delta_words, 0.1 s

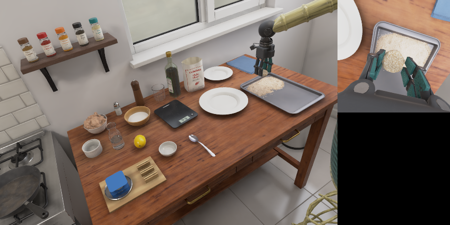R 436 649 1150, -1 100 0, 88 1 48, 53. Base. Camera 1632, -10 60 80, 99 16 0

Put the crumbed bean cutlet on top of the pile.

R left 44 up 21 near 34 tipaway 0 close 1 B500500500
